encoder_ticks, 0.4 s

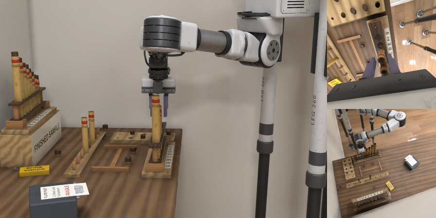R joints -26 101 96 137 87 77 0, 489 -221 904, 0 -1 -100, -94 33 0, 33. Torso joints 656. Base. Camera 898 1299 1308, -26 -93 -24, -96 27 -1
1748,3193,3141,3604,3040,2930,2049,33,656,0,0,2048

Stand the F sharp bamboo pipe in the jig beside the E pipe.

1741,3222,3068,3544,2956,2969,2113,36,656,0,0,2048
